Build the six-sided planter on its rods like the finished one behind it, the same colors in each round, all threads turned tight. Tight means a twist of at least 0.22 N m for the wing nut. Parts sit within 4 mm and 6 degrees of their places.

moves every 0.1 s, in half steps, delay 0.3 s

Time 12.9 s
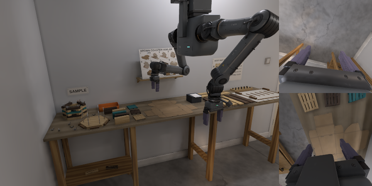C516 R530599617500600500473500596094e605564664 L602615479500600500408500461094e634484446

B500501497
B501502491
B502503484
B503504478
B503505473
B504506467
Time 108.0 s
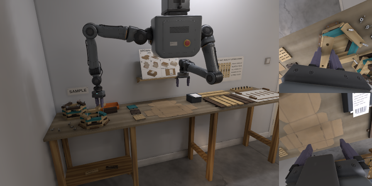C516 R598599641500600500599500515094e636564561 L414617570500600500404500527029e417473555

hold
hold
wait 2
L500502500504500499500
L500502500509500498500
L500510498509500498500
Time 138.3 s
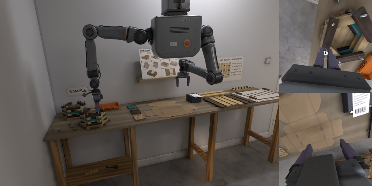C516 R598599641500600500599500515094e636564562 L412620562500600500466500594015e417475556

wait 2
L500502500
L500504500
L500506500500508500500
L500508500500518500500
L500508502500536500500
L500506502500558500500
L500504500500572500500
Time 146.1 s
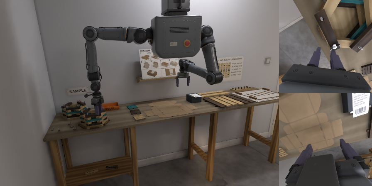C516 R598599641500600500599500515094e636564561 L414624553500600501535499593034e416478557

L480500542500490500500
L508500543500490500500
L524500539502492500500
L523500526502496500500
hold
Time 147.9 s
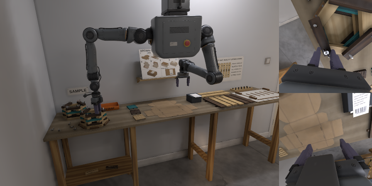C516 R598599641500600500599500515094e636564561 L412625562500600500525500597033e416480558

hold
hold
L498500501500504500500
L498500501500528500500
L498502501500556500500
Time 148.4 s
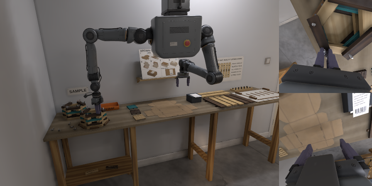C516 R598599641500600500599500515094e636564561 L412626562500600500525500597014e416480558

L498502501500586500500
L498502501500604500500
L500502502502598500500
L500502502502584500500
L500502502502566500500
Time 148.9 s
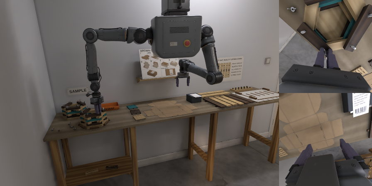C516 R598599641500600500599500515094e636564561 L412626562500600500569500573014e416480558

L500502502502550500500
L500502502500536500500
L500502502500526500500
hold
L500502502502508500500
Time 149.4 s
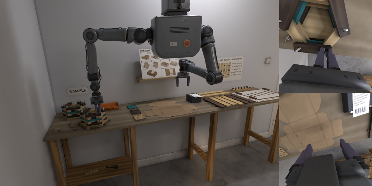C516 R598599641500600500599500515094e636564561 L412626562500600500598500522015e416480559

hold
hold
L500502502502504500520
hold
hold
hold
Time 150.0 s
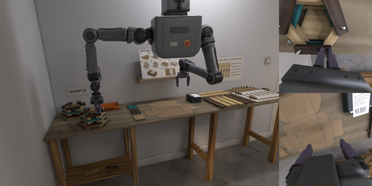C516 R598599641500600500599500515094e636564561 L412626562500600500599500511015e416480559

hold
hold
L500496500
L500486500e502488492
L500468500e503470495
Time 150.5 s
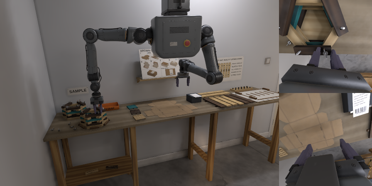C516 R598599641500600500599500515094e636564561 L412626562500600500600500510035e416480559

L500440500
L500414500
L500394502
L500382500
L493380496
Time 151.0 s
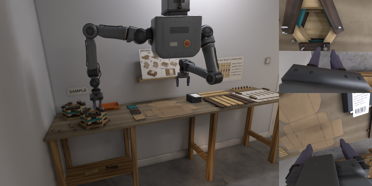C516 R598599641500600500599500515094e636565561 L412618562500600500600500509035e417473558

L481384493499504498500
L454398485499510498500
L426420476500518498500
L401454468500522498500
L388480463500524500500
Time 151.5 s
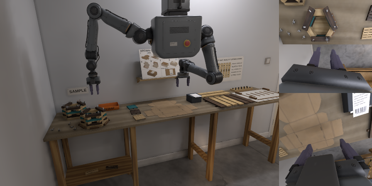C516 R598599641500600500599500515094e636565562 L409584561500600500600500507035e427442561

L390494463500526500500
L397500467500524500500
L414502471500520502500
L433500478500516502500
L454500485500510500500
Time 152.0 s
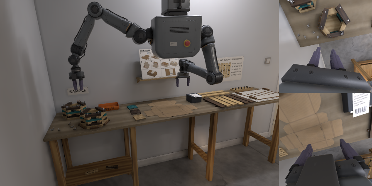C516 R598599641500600500599500515094e636565561 L381574552501600500599499485035e428441562

L473500492500506500500
L489502495
hold
L500500500
hold
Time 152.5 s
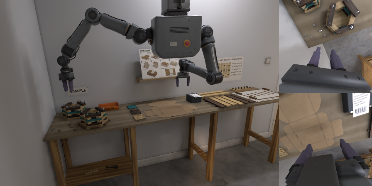C516 R598599641500600500599500515094e636565562 L367575548501600500597499474035e423450561

hold
R505500503502502500500
R519498515504504499500
R538496530507508496500
R557492545512514493500e511500507
R577488556518518492500e513498505
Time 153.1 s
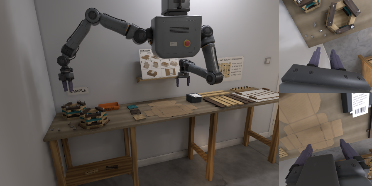C516 R599599642500600501599500514094e636564561 L367575548500600500597500474035e423450561

R598482565523522491500e519498507
R619470570526526488500e522498509
R637458572530528485500e526496510
R654444570533530481500e531494509
R668428563536530478500e535494510
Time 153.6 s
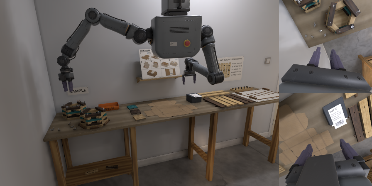C516 R620595656509598516600492497094e639564563 L367575548500600500597500474035e423450561

R675414552539530476500e537492509
R676402538539530474500e537490507
R674388521538530472500
R667380505536528472500
R657376490536526472500
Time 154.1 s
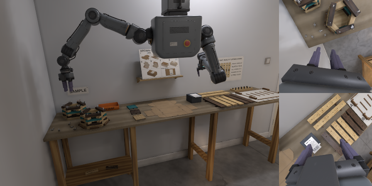C516 R665577672534585540591480465094e645564566 L367575548500600500597500474035e423450561

R639376478533524473500
R623382468529524474500
R603392463526520475500
R584404460522516478500
R562424464516514483500
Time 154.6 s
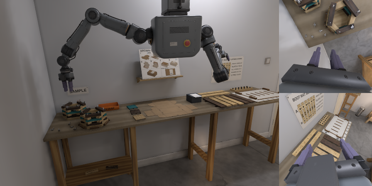C516 R707544670564558551573475437094e652562569 L367575548500600500597500474035e423450561

R546440470512510486500
R529464480506506491500e528484478
R513486491503504495500e527480472
Re510492486
Re499500498
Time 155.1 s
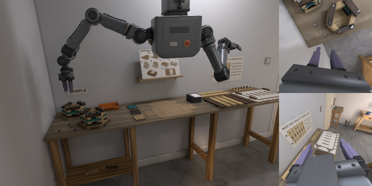C516 R725523661578538550560476424094e655562572 L367575548500600500597500474035e423450561

Re503496495
R500500500
Re500500498
R500500500
R500502500 L500502500
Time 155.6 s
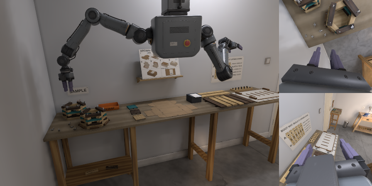C516 R726522660580536549559475423094e658559568 L367575548500600500597500474035e423450561

R500510500e500508500 L500510500e500510500
R500520500e499522504 L500520500e500520500
R500528500e500530502 L500528500e500528500
R500534500e502534499 L500534500e500534500
R500542500e504536493 L500542500e500542500
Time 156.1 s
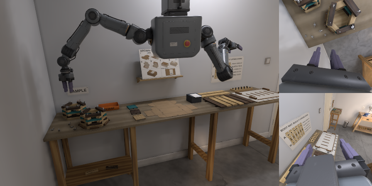C516 R726523661580536549559475423094e658560567 L367576548500600500597500474035e423451561

R500550500e506534485 L500550500e498548500
R500548500e505534489 L500548500e498546500
R500542502e500538498 L500540500e500540500
R500538502e500540500 L500536500e500538500
R500538498e500540500 L500540500e500540500
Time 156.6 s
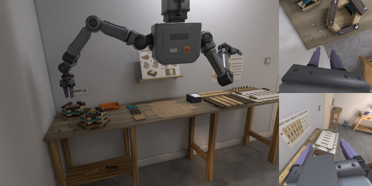C516 R726535660580536549559475423094e659569565 L367588548501600500597499474035e423462561

R500540500e500540500 L500542500e500542500
R500540502e500542502 L500538500e500538500
R500540500e500540500 L500538500e500538500
R500538500e500540502 L500538500e500538500
R498540500e500538498 L500542500e500540500
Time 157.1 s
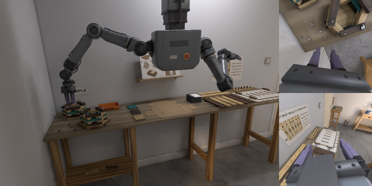C516 R726546661579536549559475423094e659579565 L367599548500600500597500474035e422473561

R498540500e500538498 L500540500e500540500
R500536498e500540502 L500536500e500538500
R502538500e500540500 L500538500e500538500
R500538500e500540502 L500538500e500538500
R500540500e500540500 L500540500e500540500
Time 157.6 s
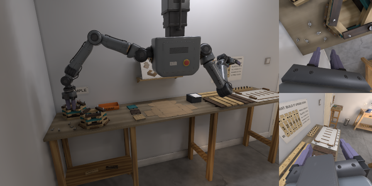C516 R726557660579536549559475423094e659590565 L367609548500600500597500474035e422485561

R500540502e500540500 L500540500e500540500
R500540500e500540502 L500540500e500540500
R500536500e499540504 L500536500e500538500
R500538500e500538500 L500538500e500538500
R500538500e500538498 L500538500e500538500
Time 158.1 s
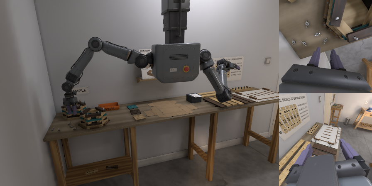C516 R726568661580536549559475423094e659601565 L367621548500600500597500474035e422495561

R500538500e500540500 L500538500e500538500
R500540500e500540500 L500538500e500538500
R500538500e499542504 L500538500e500538500
R500530500e494548517 L500530500e504534501
R500520500e493542521 L500520500e504524501
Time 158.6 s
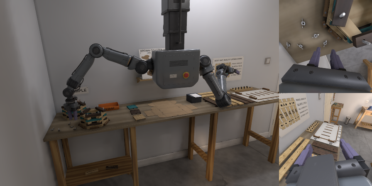C516 R726579661580536549559475423094e659612565 L367632548500600500597500474035e423506561

R500512500e496522509 L500512500
R500504500e500502498 L500504500
Re501498496
hold
hold
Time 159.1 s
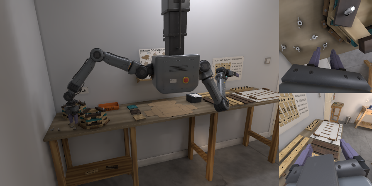C516 R726585661580536549559475423094e658623568 L367638548500600500597500474035e423514561

hold
L500486500
L500476500
L498502500
L500536500
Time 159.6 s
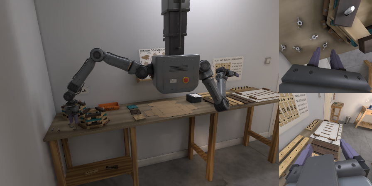C516 R726585661579536549559475423094e658623568 L367638548501600500597499474035e423514561

L502542500
L498530500
L498514500
hold
hold
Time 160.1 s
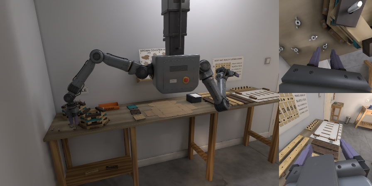C516 R726585661580536549559475423094e658622568 L367642548501600500597499474035e422516561

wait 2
L500516502500502502500
L499532504
L499542504502502500500
L500542502
L500528500
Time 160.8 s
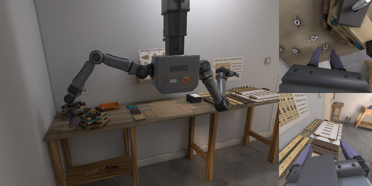C516 R726585661579536549559475423094e658622568 L366644548500600500596500474035e421518561

L498512500500500500473
L498506500
hold
hold
hold
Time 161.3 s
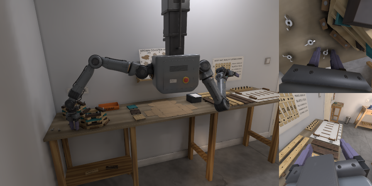C516 R726585661580536549559475423094e658622568 L366652548500600501596500473035e419525560

hold
hold
hold
L500486500
L500466500
L500436500498500500500
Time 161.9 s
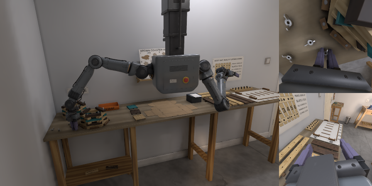C516 R726585661579536549559475423094e658622568 L366653548500600501596500473015e419525560

L501408502498498500500
L504390511500480500500
L509388521500456500500
L516410535500428498500
L521440548500404498500
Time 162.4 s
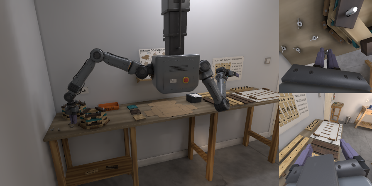C516 R726585661580536549559475423094e658622568 L366636549499600500597501475015e423514562

L523466551500394500500
L523480551500392500500
L521490550500396500500
L517496547500402500500
L517504539502418500500
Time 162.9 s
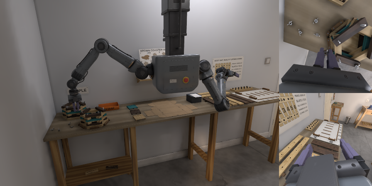C516 R726585661580536549559475423094e659622568 L371618560499600500584501554015e433497559

L513510530500436500500
L508516518500460500500
L504518509500480500500
L501512504
hold
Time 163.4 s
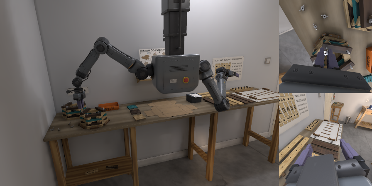C516 R726585661580536549559475423094e658622568 L376618571500600500523500597015e434497553

hold
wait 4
L500502498
L500504498
L500506500502506500500
L498508500502516500500
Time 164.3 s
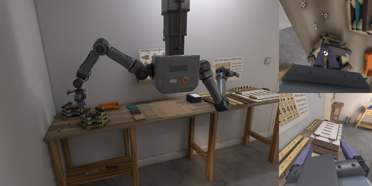C516 R726585661579536549559475423094e658622568 L376620571500600500518500598015e433499552

L500508498500536500500
L500506500498558500500
L500504500500572500500
L500502500500576500500
L500504498500558500500
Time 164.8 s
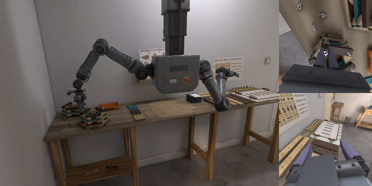C516 R726585661579536549559475423094e658622568 L376622571500600500532500595015e433500553

L500508500500528500500
L500512500
L500512500
L500510500
L500510500
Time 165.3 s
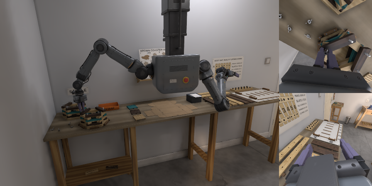C516 R726585661580536549559475423094e659622568 L376623571500600500576500564015e432499559

L500510500
hold
L500500500
hold
hold
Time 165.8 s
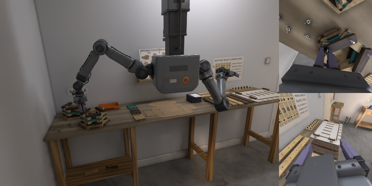C516 R726585661579536549559475423094e658622568 L376625571500600500577500564015e431500559

hold
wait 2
L500500500500532500500
L500500500500566500500
L500500500500582500500
L500500500500580500519
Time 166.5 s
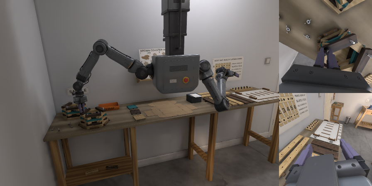C516 R726585661579536549559475423094e658622568 L376625571500600500576500564014e431500559

L500500500500556500500
L500500500500530500500
L500500500500512502500
hold
L500500500500500500500
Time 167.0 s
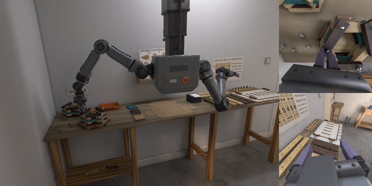C516 R726585661580536549559475423094e659622568 L376625571500600500600500509014e431499566

hold
hold
hold
L498490483500498500500
L491480467500496500500
L477484466500496500500
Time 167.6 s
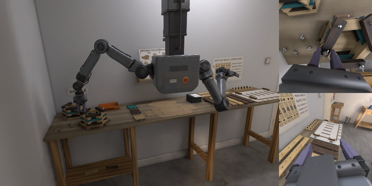C516 R726585661579536549559475423094e658622568 L376625571500600500600500500033e432498567

L466494471500496500500
L461500493500494500500
L460502519500494500500
L470500546
L489500563500496500500
